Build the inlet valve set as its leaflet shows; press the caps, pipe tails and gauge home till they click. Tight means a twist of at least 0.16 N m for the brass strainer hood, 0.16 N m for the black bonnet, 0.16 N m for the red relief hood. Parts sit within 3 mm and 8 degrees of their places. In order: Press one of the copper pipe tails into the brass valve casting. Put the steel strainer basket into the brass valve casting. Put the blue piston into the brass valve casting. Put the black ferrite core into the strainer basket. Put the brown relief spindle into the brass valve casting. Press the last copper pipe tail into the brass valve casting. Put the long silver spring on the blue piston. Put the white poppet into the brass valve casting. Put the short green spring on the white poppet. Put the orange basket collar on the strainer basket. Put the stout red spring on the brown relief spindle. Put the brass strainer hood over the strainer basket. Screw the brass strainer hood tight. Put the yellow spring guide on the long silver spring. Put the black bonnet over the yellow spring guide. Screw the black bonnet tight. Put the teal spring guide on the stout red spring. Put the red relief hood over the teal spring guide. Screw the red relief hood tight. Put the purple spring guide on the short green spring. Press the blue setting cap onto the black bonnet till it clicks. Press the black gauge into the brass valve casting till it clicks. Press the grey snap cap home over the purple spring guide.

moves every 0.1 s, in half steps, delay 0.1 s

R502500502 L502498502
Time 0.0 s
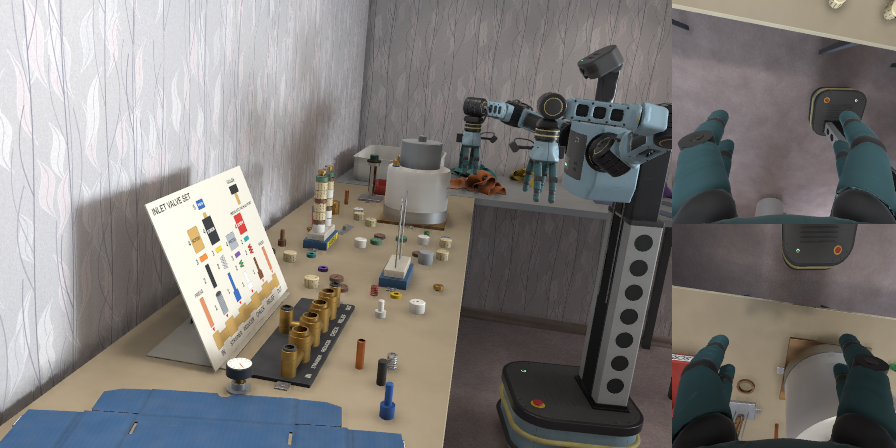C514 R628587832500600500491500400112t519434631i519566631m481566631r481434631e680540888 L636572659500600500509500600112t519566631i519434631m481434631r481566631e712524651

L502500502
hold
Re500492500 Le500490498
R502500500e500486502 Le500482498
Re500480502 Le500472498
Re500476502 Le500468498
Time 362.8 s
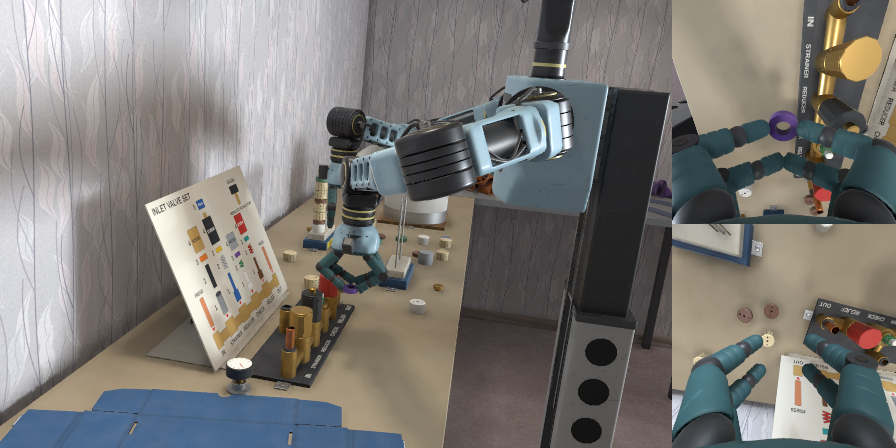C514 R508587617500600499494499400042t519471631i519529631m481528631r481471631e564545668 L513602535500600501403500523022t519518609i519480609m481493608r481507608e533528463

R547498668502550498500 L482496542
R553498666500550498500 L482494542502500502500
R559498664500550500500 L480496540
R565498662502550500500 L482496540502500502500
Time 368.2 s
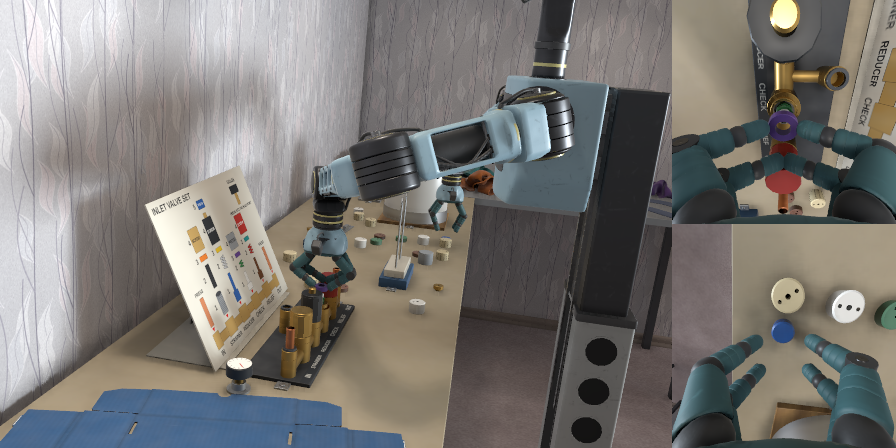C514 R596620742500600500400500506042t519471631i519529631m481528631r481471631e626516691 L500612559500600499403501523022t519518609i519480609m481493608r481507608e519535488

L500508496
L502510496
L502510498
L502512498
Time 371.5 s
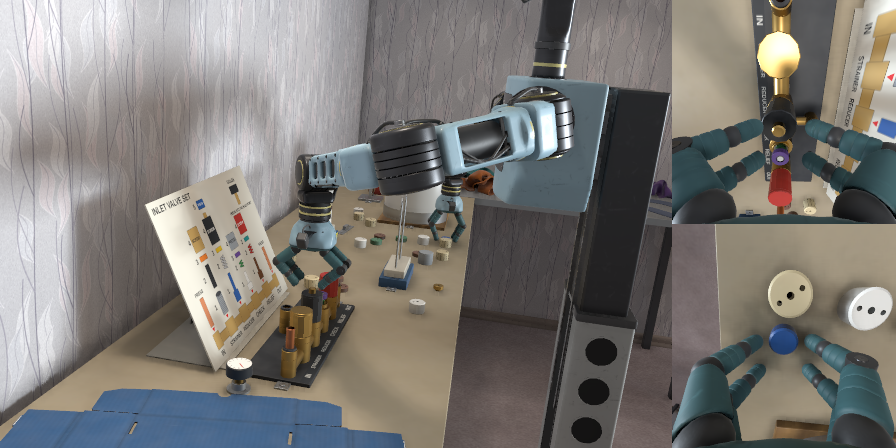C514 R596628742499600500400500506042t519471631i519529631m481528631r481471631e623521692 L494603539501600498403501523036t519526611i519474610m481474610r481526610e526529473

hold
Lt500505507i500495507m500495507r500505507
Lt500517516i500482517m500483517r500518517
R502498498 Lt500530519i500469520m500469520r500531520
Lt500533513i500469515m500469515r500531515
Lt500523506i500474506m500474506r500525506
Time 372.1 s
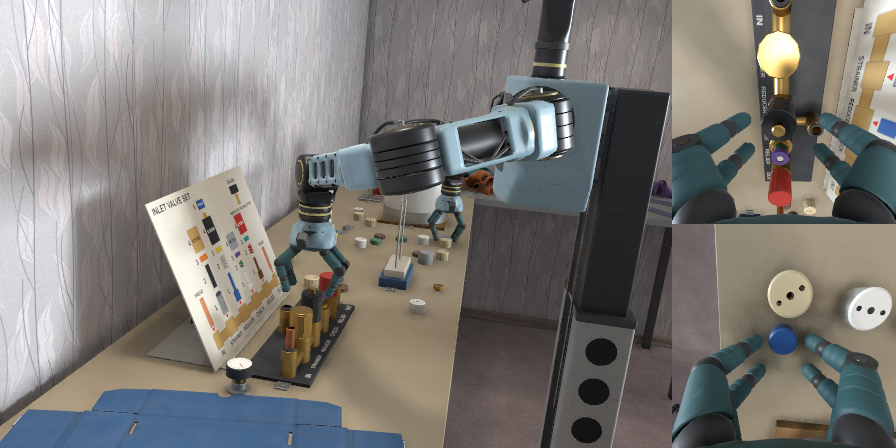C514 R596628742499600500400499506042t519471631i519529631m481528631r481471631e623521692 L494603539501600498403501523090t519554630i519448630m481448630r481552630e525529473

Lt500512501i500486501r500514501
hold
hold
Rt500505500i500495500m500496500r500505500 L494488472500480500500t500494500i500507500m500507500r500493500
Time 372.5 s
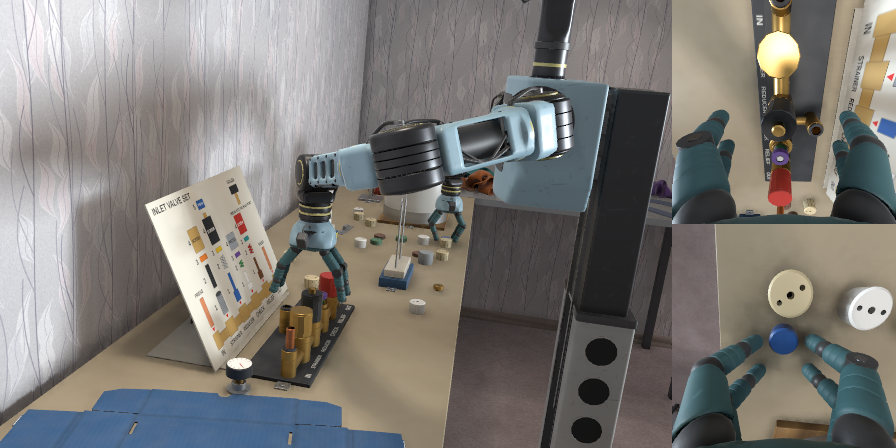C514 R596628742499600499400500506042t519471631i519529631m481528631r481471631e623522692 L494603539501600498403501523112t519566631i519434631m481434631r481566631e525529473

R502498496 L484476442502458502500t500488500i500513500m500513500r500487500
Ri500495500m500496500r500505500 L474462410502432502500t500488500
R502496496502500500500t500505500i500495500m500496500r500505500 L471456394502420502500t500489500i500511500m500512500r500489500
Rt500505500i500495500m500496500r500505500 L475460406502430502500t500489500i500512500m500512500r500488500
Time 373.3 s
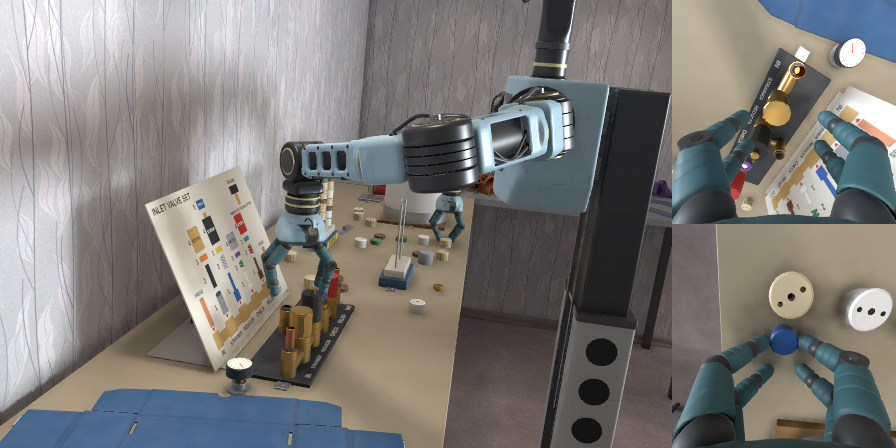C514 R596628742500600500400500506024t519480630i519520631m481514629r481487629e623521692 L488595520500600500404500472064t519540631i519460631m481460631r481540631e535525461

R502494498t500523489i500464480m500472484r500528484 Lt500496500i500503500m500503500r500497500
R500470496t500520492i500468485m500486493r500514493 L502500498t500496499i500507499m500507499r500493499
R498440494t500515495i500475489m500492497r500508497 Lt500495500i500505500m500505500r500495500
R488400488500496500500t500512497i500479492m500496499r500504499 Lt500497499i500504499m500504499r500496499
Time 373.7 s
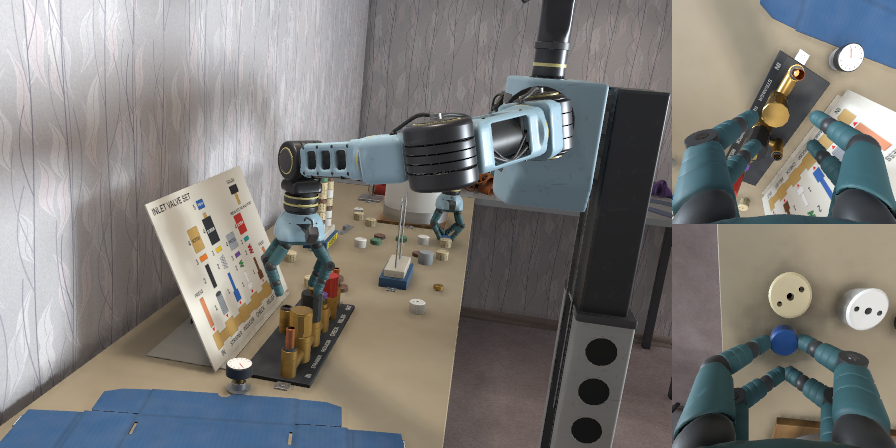C514 R596624742500600500400500506023t519481630i519520631m481506626r481495626e624519692 L488595519500600500404500472049t519533631i519468631m481468631r481532631e535525461

R474372476500490500500t500510498i500482494m500499500r500501500 Lt500495499i500507499m500507499r500493499
R450362460500482500500t500508498i500486496m500502501r500498501e548426478 Lt500498500i500503500m500503500r500497500
R428366442500474500500t500506499i500489497m500505502r500495502 Lt500496499i500507499m500507499r500493499e498492500
R408384423500464500500t500505499i500491498m500506502r500494502 Lt500500501i500498501m500498501r500501501
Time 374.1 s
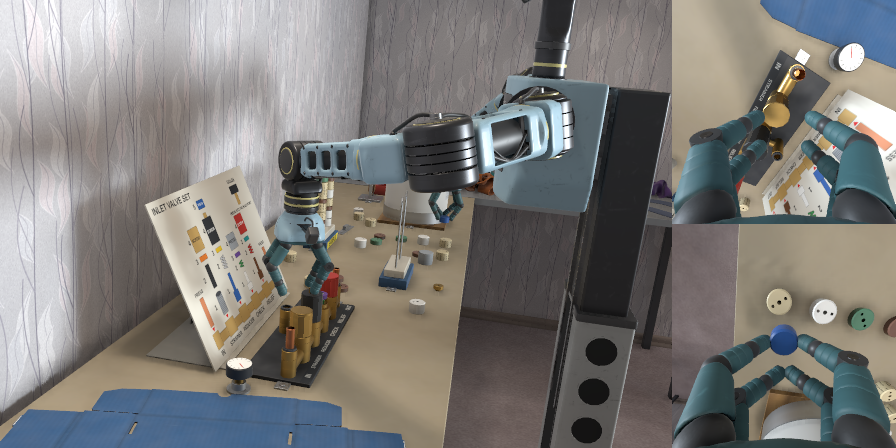C514 R589605737499600501400499498024t519480631i519521631m481509627r481493627e631507689 L488595519500600500404500472039t519529631i519473630m481473630r481527630e535525461

R396406409500458500500t500504499i500493498m500507502r500493502
R387430397498454500500t500504499i500494498m500506502r500494502
R383448389498450500500t500503500i500495499m500505502r500495502 Lr500502500
R381464381498448500500m500503501
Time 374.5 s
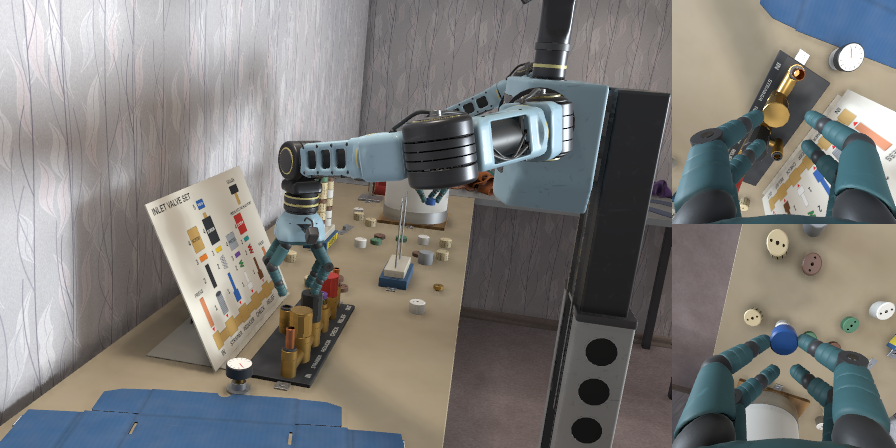C514 R572592723500600500403500475025t519479631i519521631m481516630r481486629e632504688 L488595519500600500404500472042t519529631i519471631m481471631r481528631e534524461

R383474375500446500500t500504499i500493498m500501500r500499500
R387482369500446500500i500494498
R391484367500446502500t500503499m500501500r500499500
R395484363500446502500i500495499
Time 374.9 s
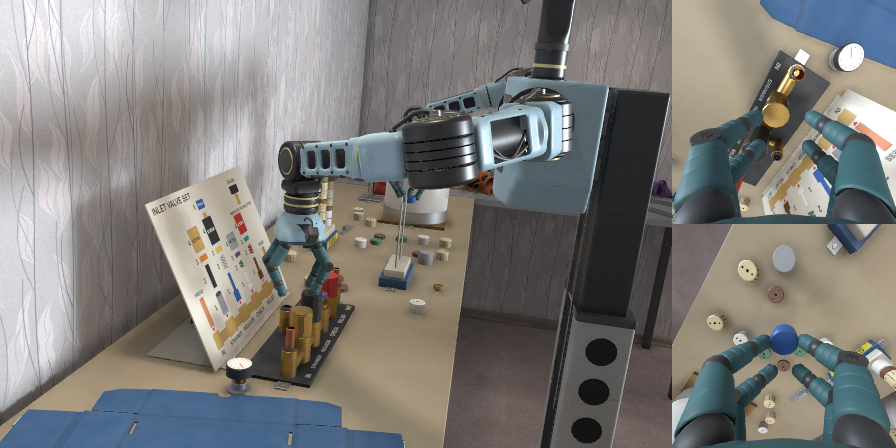C514 R554589703500600501414501448025t519479631i519521631m481517630r481485629e626510691 L488595519500600500404500472042t519529631i519471631m481471631r481529631e534524461

R399484361500446502500
R405484357500444502500t500505499i500493498m500498500r500502500e414588510
R409486353500444502500i500491497m500497499r500503499e404588501
R415484350500444500500
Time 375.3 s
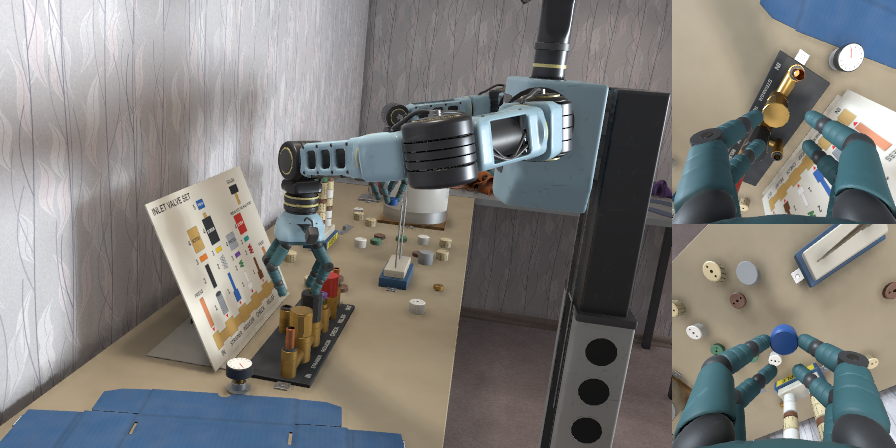C514 R538587681500600501433500425025t519480631i519521631m481516630r481486630e614524693 L488595519500600500404500472043t519529631i519471631m481471631r481529631e534524461

R421484348500444500500i500493498m500499500r500501500
R427484344500444500500t500504499i500495499m500502501r500498501
R431484342500444502500t500503499r500497501
R439484340498444500500i500496499m500503501r500497501
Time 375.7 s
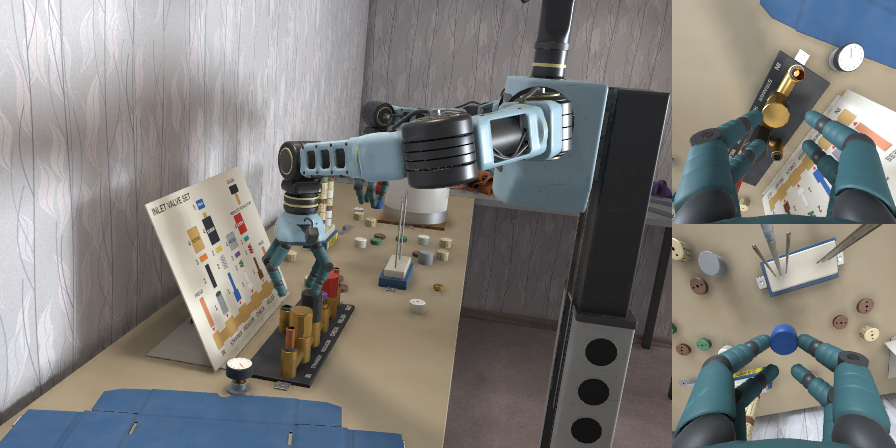C514 R526585658500600501459501409026t519479631i519521631m481516630r481486630e595536689 L488595519500600500404500472043t519529631i519471631m481471631r481529631e535524461

R445484338498444500500
R451484336500444500500t500502499i500496499m500502500r500498500
R457484334500444502500e378514423
R463486332500446502500t500503499i500495499e382498417
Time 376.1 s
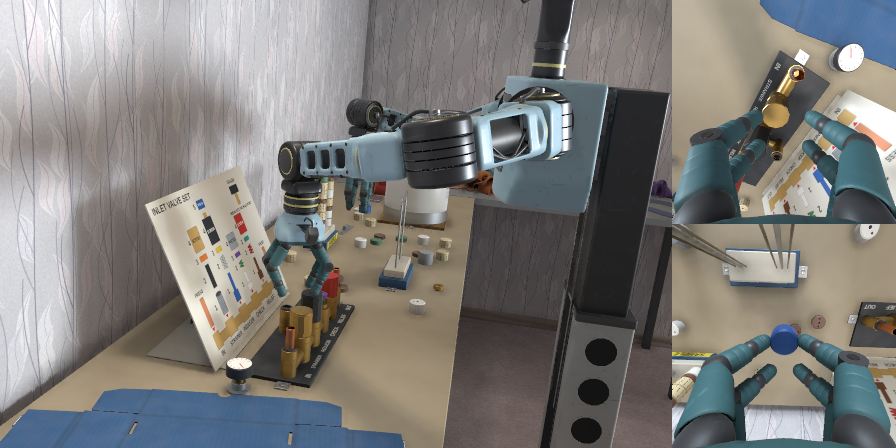C514 R517583632500600501488501401026t519479631i519521631m481518630r481483630e576543679 L488595519500600500404500472043t519529631i519471631m481471631r481529631e535524461

R469486330498446502500t500506499i500491498m500496499r500504499e386476415
R475486330498446500500t500509497i500486495m500490497r500510497e395474407
R481488332498446500500t500512496i500482493m500487495r500513495
R487490330498448500500t500510497i500485495m500492497r500508497e411478384
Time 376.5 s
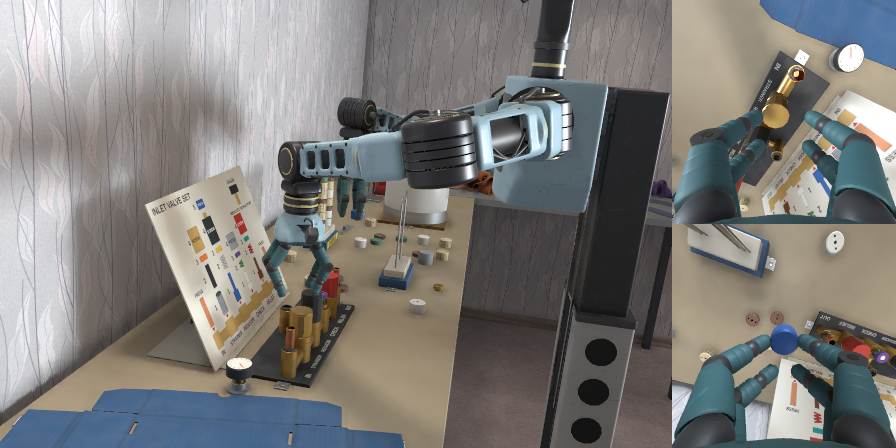C514 R512581605500600501517501402024t519480631i519521631m481511628r481490628e558540664 L488595519500600500404500472043t519529631i519471631m481471631r481529631e535524461

R491496330498448500500t500507498i500488496m500499500r500501500e421470380
R497506330498450500500t500505498i500491497m500505502r500495502e433472374
R501518334498450502500t500504499i500493498m500507503r500493503
R505540350498456502500t500503499i500494498m500507502r500493502
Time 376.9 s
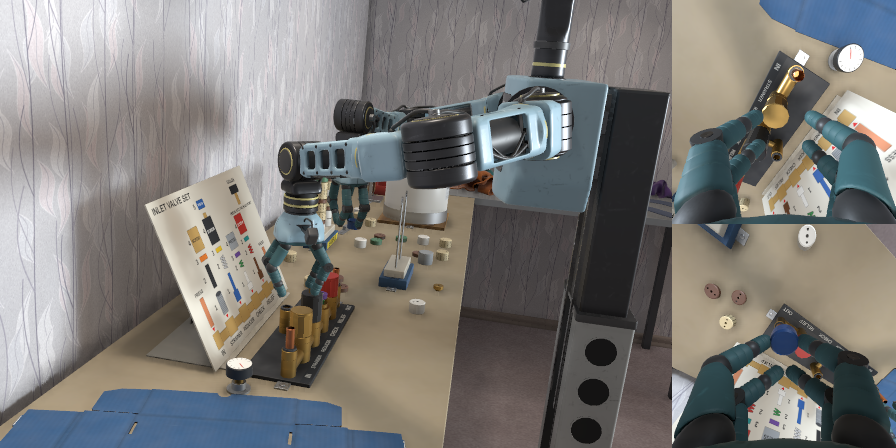C514 R511581579501600501544501410025t519480631i519521631m481512628r481490628e547536645 L488595519500600500404500472043t519529631i519471631m481471631r481529631e535523461

R507558372498462502500t500503500i500495499m500506502r500494502
R506564412498474500500
R504556450t500505499i500491498m500499500r500501500
R504538478t500506498m500497499r500503499
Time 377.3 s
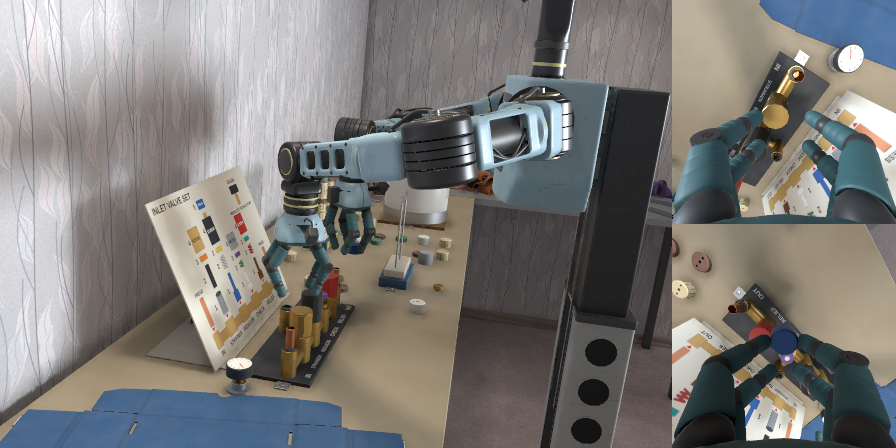C514 R511590562501600502558501419025t519479631i519521631m481517630r481485630e544538630 L488595519500600500404500472043t519529631i519471631m481471631r481529631e534523461

R502520494498498502500t500505498i500492498m500498499r500502499
R502508500t500504499i500494498m500501500r500499500
Rt500503500
Ri500494499m500503501r500498501
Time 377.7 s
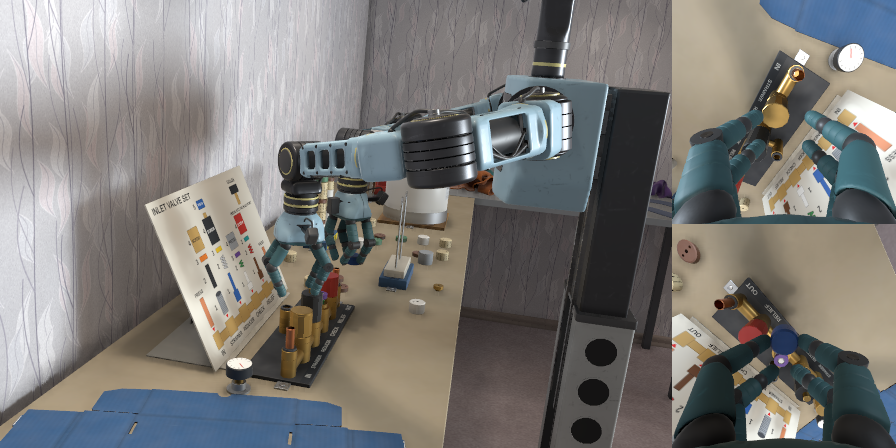C514 R511593561500600501559501419025t519479631i519521631m481516630r481486629e544539629 L488595519500600500404500472043t519529631i519471631m481471631r481529631e534523461

Rt500504499i500494498m500501500
Rt500504499i500495499
Rt500503499m500501501r500499501
R504498504i500496499r500498500
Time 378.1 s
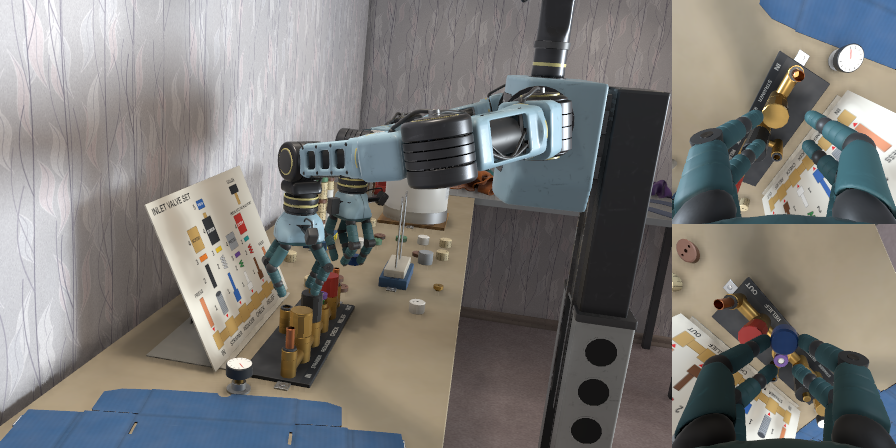C514 R511593561500600501559501419026t519480631i519521631m481517630r481485630e544539629 L488595519500600500404500472043t519529631i519471631m481471631r481529631e535523461

R504500506t500502499m500502501 L504498504
Rr500498500
Ri500496499
Rt500504499i500494498m500499499r500501500 L502498502
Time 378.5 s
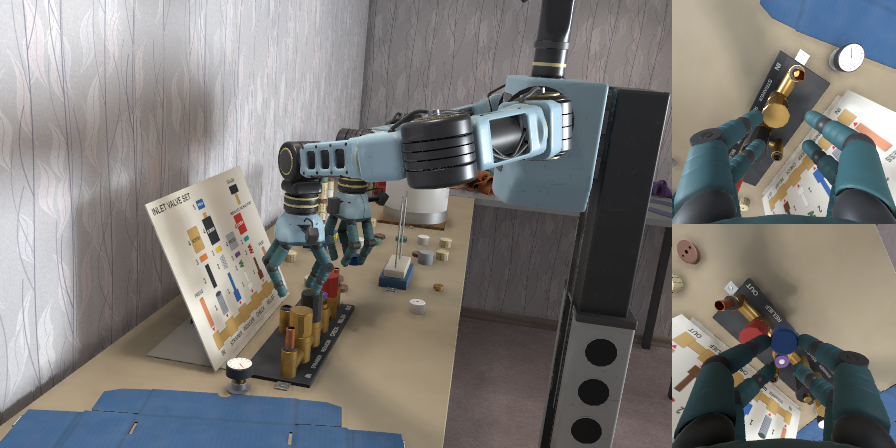C514 R511593561500600501559501419026t519479631i519522631m481518631r481483630e545539630 L488595519500600500404500472043t519529631i519471631m481471631r481529631e534523461

Rt500506498i500490497m500495498r500506498
Rt500508497i500488496m500492497r500508497
Rt500508498r500507498
Rt500507498m500496499 B501502500
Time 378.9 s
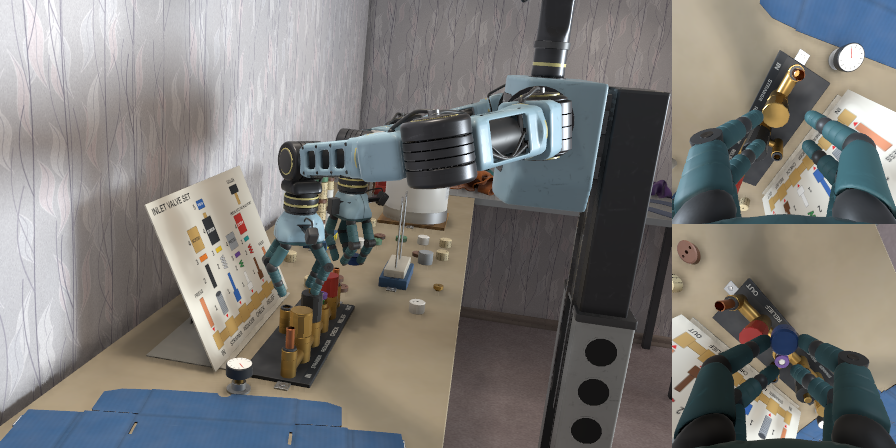C514 R511593561500600501559501419025t519480631i519521631m481512628r481489628e545539630 L488595519500600500404500472043t519529631i519471631m481471631r481529631e534523461

Rt500506499i500489497m500499500r500501500 B505511500
Rt500505499i500491498m500503501r500498501 B510524500
Rt500504499i500493498m500504501r500496501 B515537500
Rt500503499i500494499m500505502r500495502 B519545500
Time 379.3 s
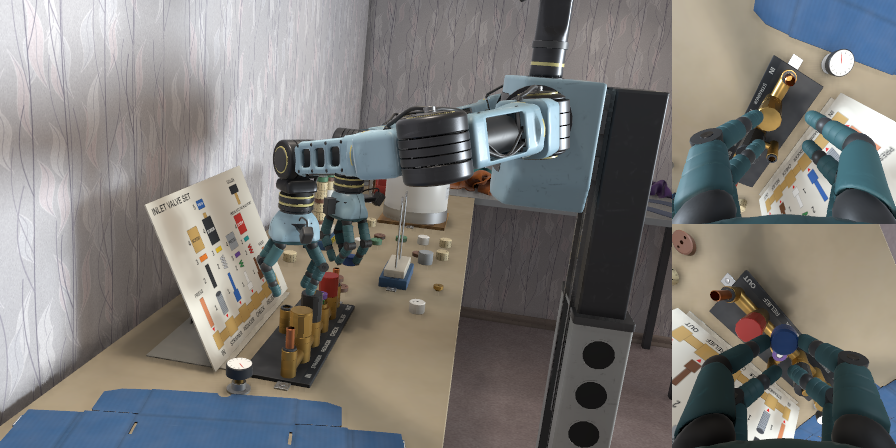C514 R506593555500600500559501419025t519480631i519521631m481513629r481489628e539539622 L483594513500600499404500472043t519529631i519471631m481471631r481529631e529523453

Ri500495499m500505502r500495502 B521548500
Rt500503499 B520545500
Ri500495499r500497501 B516538500
Rt500502500 B511527500
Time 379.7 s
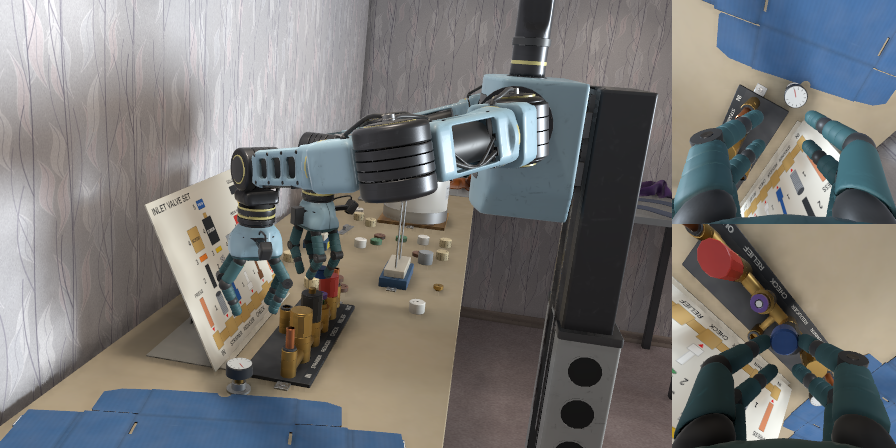C514 R492593536500600501559501419026t519480631i519522632m481517631r481484630e526539606 L469595494501600500404501472043t519529631i519471631m481471631r481529631e516523436

Rt500503500 B505513500
Rt500503499i500494498m500499499r500501499
Rm500500499r500501500
Rt500503499i500495499m500501500r500499500
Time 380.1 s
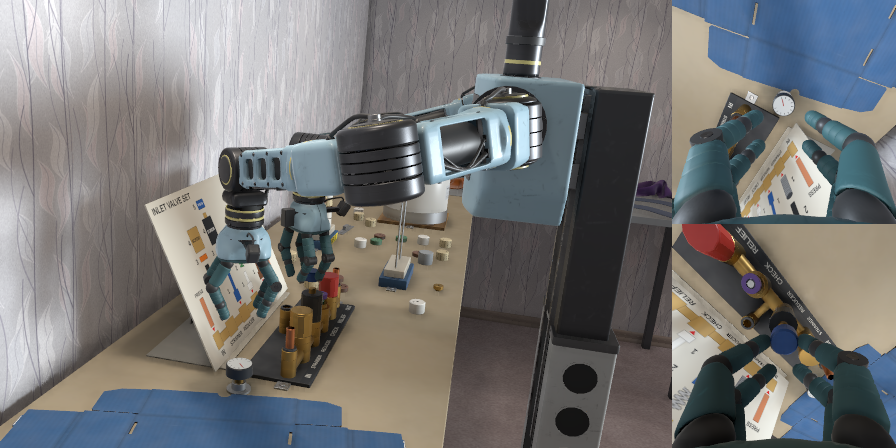C514 R491593535500600501559501419026t519479631i519521631m481517630r481484630e525539603 L468594492500600500404500472043t519529631i519471631m481471631r481529631e514523433

Rm500501500r500501500
R498500494t500506498i500490497m500496499r500505498
Rt500508498i500488496m500493498r500507498
Rm500494498
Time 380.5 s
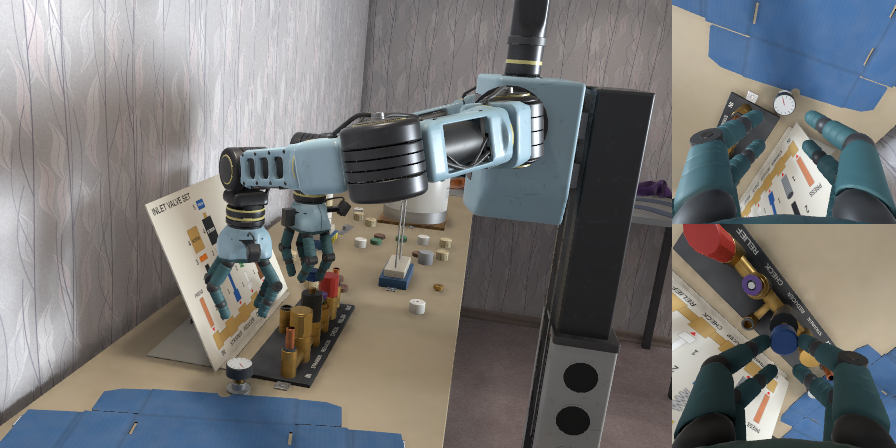C514 R491593534500600501559501419025t519480631i519521631m481515629r481487629e524539603 L468595491500600500404500472043t519529631i519471631m481471631r481529631e514523433

Rt500506498i500490497m500497499r500502499
Rt500505499i500492498m500502501r500498501
Rt500504499i500493498m500504501r500496501
Rt500503499i500494498m500505501r500495501
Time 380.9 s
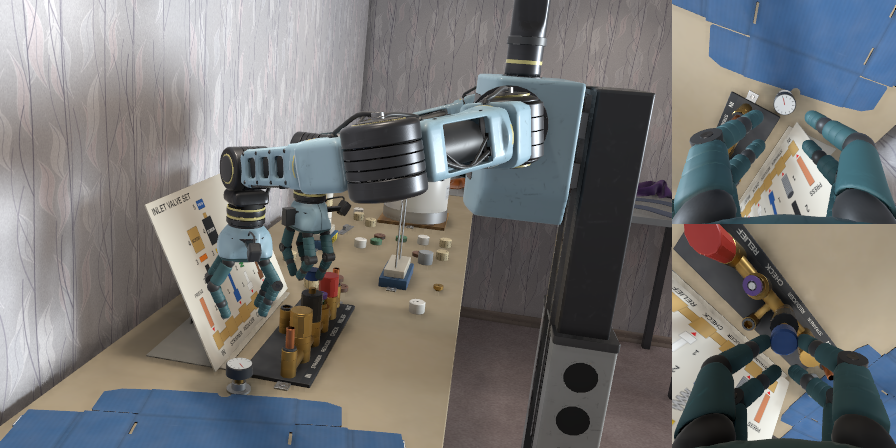C514 R491593534500600501559501419025t519480631i519521631m481514629r481488629e524539603 L468595492500600500404500472043t519529631i519471631m481471631r481529631e514523433

Ri500495498m500504501r500496501
Ri500495499r500497501
Rt500505499i500492498m500498500r500502500
R502504502498500500500t500508498i500486496m500493498r500507498 L502514502
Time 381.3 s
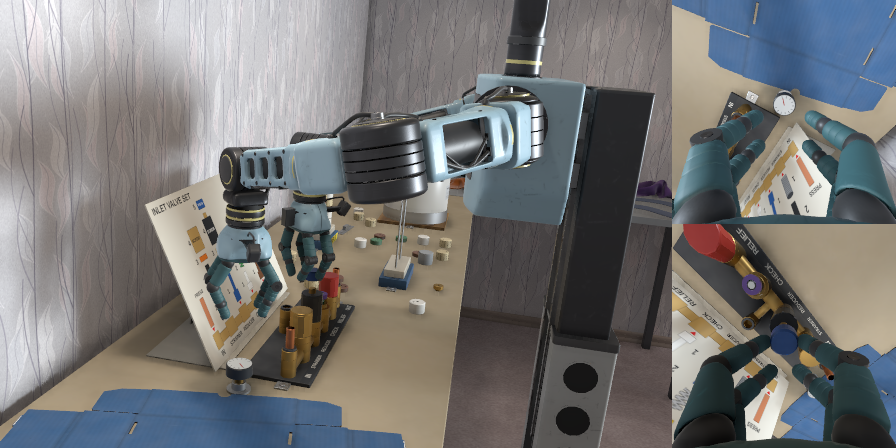C514 R491593534500600501559501419026t519479631i519521631m481517630r481485630e524539603 L468595492500600500404500472043t519529631i519471631m481471631r481529631e514523433

R502510502t500510498i500484495m500491497r500509497 L500534502
R502512502t500508498i500487496m500494498r500505498 L498556502
R502508502498498500500t500506498i500490497m500501500r500499500 L498570502
Rt500505499i500492498m500505502r500495502 L500570502
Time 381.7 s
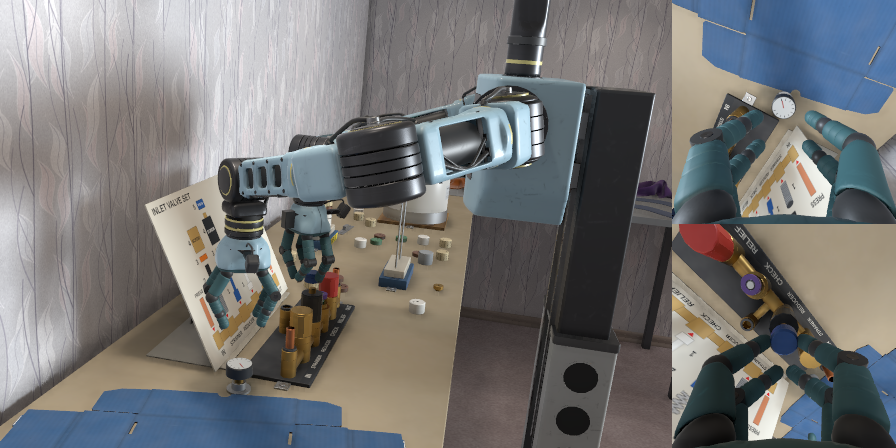C514 R491594534500600500559500419024t519480631i519521631m481510628r481492628e525540603 L467602492501600500404501472043t519529631i519471631m481471631r481529631e513526435

Rt500504499i500493498m500506502r500494502 L502558502500500502500
Rt500503500i500494499m500505502r500495502 L502542500
Rt500503499i500495499m500504501r500496501 L504530500
Ri500496499m500504501r500497501
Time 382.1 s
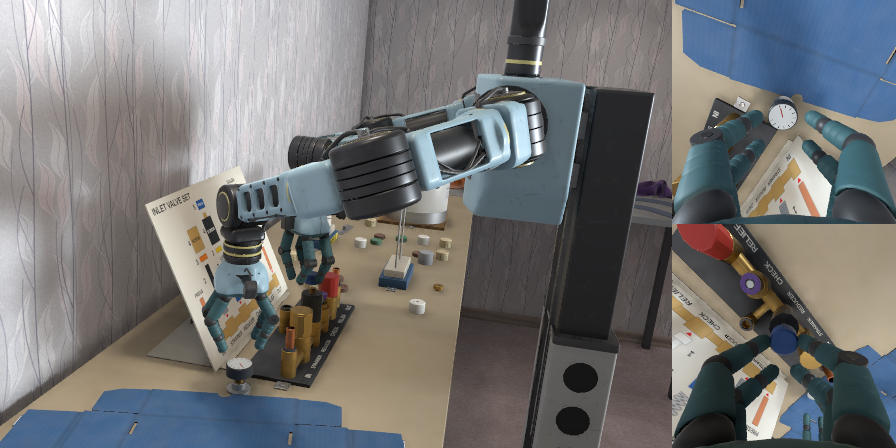C514 R491595534500600500560500420026t519479632i519521632m481516630r481486630e525540603 L467610492500600500404500472043t519529631i519471631m481471631r481529631e512529436

Rt500503499r500497501 L502508502
Ri500496499
hold
hold
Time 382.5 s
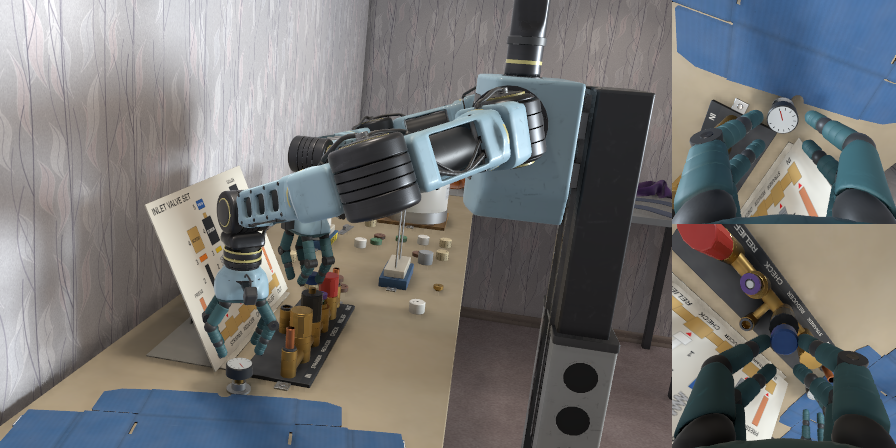C514 R491595534500600500560500420026t519479631i519521632m481518630r481483631e525540603 L467611492500600500404500472043t519529631i519471631m481471631r481529631e512529436

hold
Ri500495498r500500499
hold
Ri500494498m500499499r500501499
Rt500505499i500492498m500497499r500503499
Rt500507498i500488497m500493498r500507498
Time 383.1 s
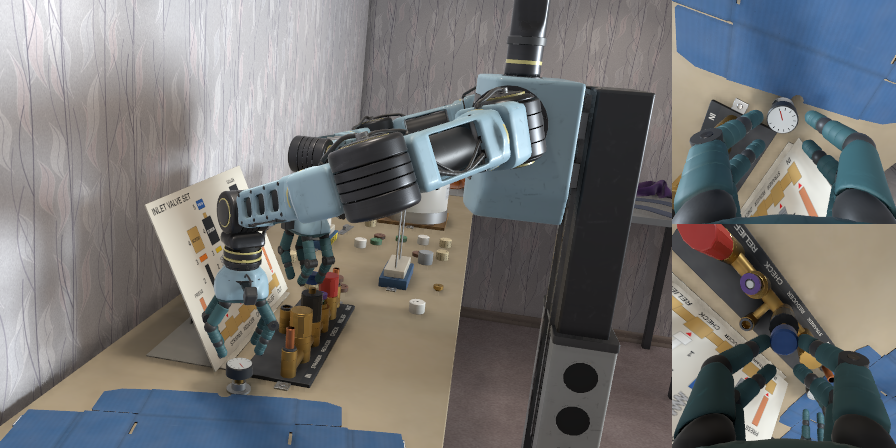C514 R491595534500600500560500420026t519479631i519521631m481517630r481484630e525540603 L467611492500600500404500472043t519529631i519471631m481471631r481529631e512529436

Rt500508497i500487496m500493498r500508498
Rt500507498i500489497m500495499r500505499
Rt500505498i500491497m500501500r500499500
Rt500504499i500493498m500504501r500496501
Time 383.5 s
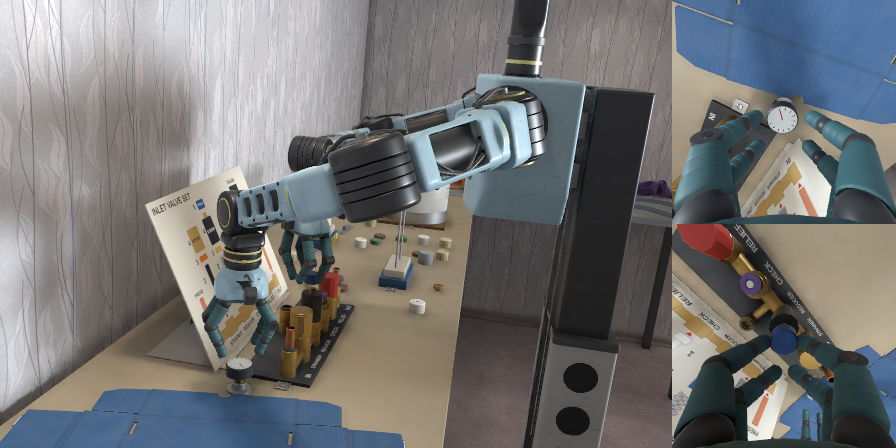C514 R491595534500600500560500420025t519480631i519521631m481512629r481489628e525540603 L467611492500600500404500472043t519529631i519471631m481471631r481529631e512529436

Rt500503500i500494499m500505502r500495502
Ri500495499r500496502
R504502502t500504499i500494499r500498501
R504506502i500495498r500498500
R506510504t500503499i500495499m500502500
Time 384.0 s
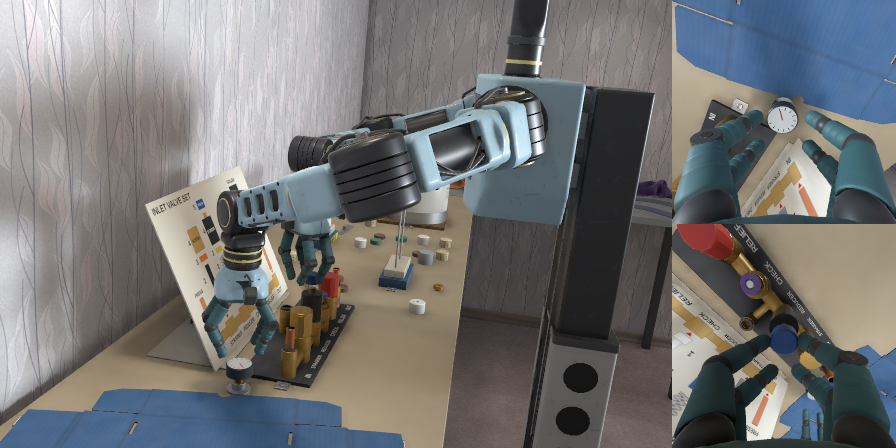C514 R491595534500600500560500420026t519479631i519521632m481516630r481485630e525540603 L467611492500600500404500472043t519529631i519471631m481471631r481529631e512529436

R506510504r500498500
R504510504i500496499m500502500
R504508502i500495498
R502508502t500503499i500493498m500499500r500501500
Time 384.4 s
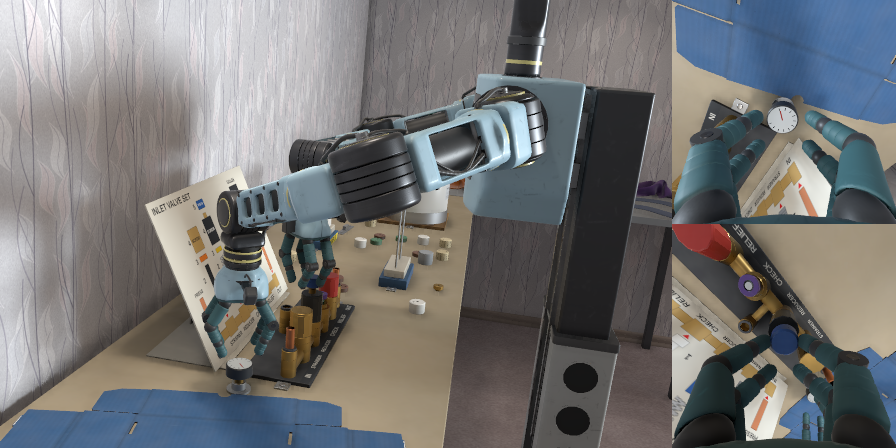C514 R491597534500600500560500420026t519480631i519522632m481518630r481484630e525541604 L467611492500600500404500472043t519529631i519471631m481471631r481529631e512529436

R502508502t500505498i500491497m500497499r500503499
R502510502t500506498i500490497m500495498r500505498
R502512502i500489497m500495498
R504512502t500507498i500488496m500495498r500505498
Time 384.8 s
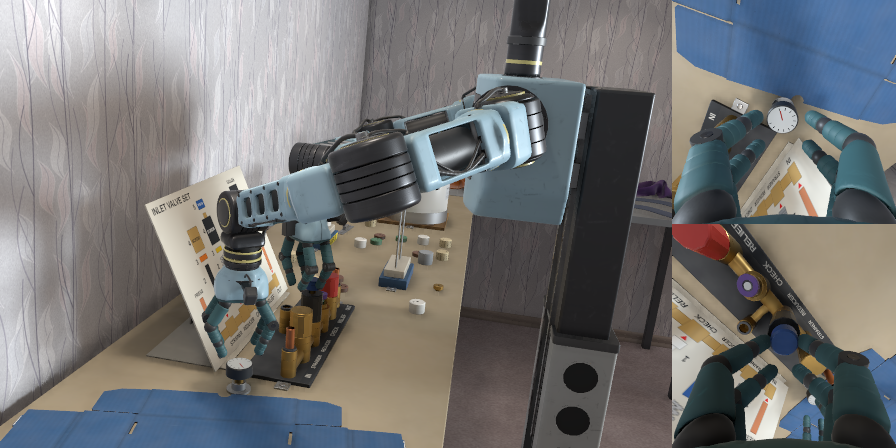C514 R491598534500600500560500420025t519480631i519521631m481515629r481487629e525541603 L467611492500600500404500472043t519529631i519471631m481471631r481529631e512529436

hold
R504504502i500488497m500498500r500502500
Ri500489497
Rt500506499i500490498m500501501r500498501
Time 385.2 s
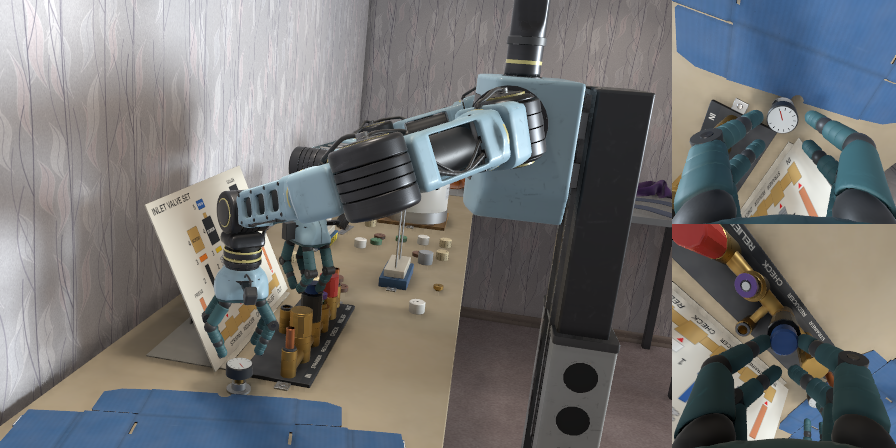C514 R491600534500600500560500420025t519480631i519521631m481512628r481490628e526542603 L467611492500600500404500472043t519529631i519471631m481471631r481529631e512529436

Rt500504499i500492498m500503501r500497501
Ri500493498m500504501r500496501
Rt500503499i500494498m500505501r500496501
R502500500t500505499i500492498m500501501r500499501
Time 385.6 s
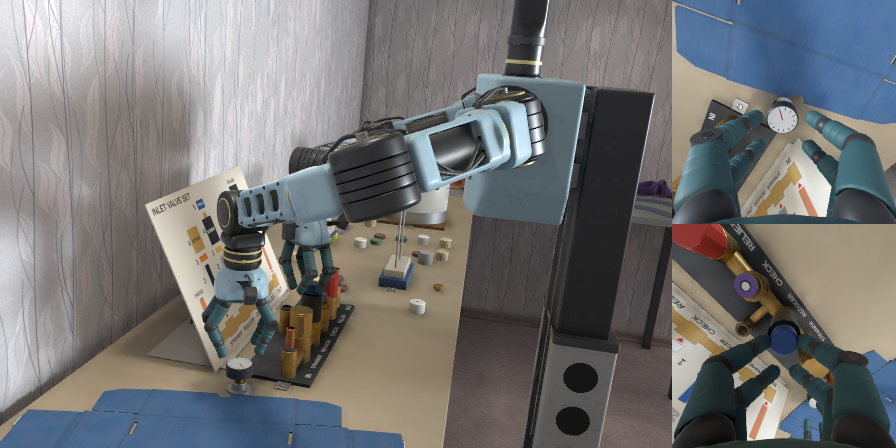C514 R491600534500600500560500420025t519479631i519521631m481515629r481486629e526542603 L467611492500600500404500472043t519529631i519471631m481471631r481529631e512529436

R502504500t500518494i500473489m500482492r500518492
R502510502t500532483i500455470m500462474r500537474
R502516502t500541471i500446448m500455455r500545455
R502520502m500462461r500538461
R504522500t500540472i500446447m500462461
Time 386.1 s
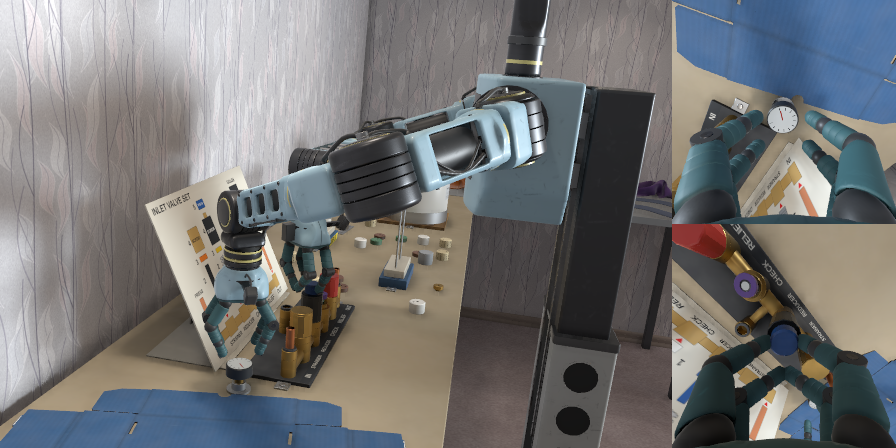C514 R491600534500600500560500420021t519482630i519520631m481505626r481496625e526542603 L467611492500600500404500472043t519529631i519471631m481471631r481529631e512529436

R504522500
R504524500
R502518502
R502522502
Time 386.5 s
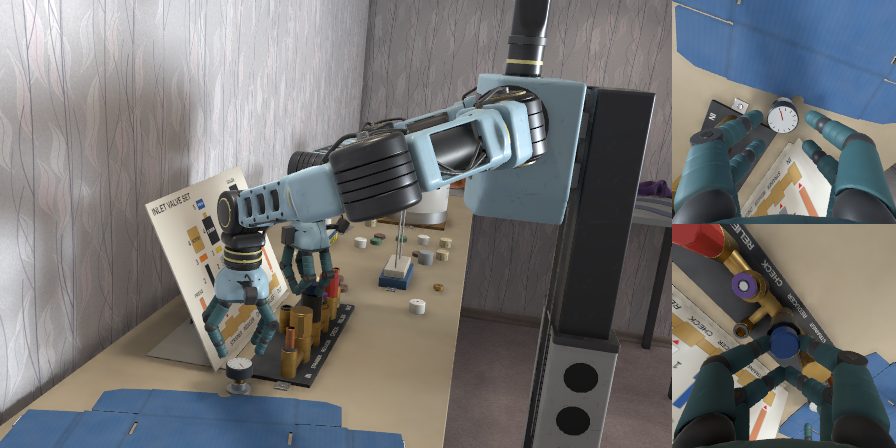C514 R491601534501600500560499420020t518483629i519519630m481505626r481496625e526542603 L467611492500600500404500472043t519529631i519471631m481471631r481529631e512529437

R502524502
R502526502500502502500
hold
hold
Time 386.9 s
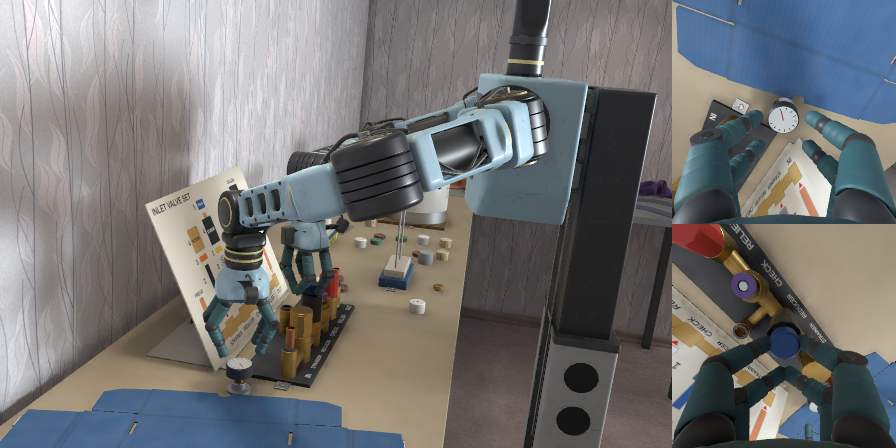C514 R491602534501600500560499420020t518482629i519519630m481505626r481496625e526542602 L468611492500600500404500472043t519529631i519471631m481471631r481529631e512529437

R502526502i500447449
R502528502 L500500500
hold
hold
hold
R502526502
hold
R502528502
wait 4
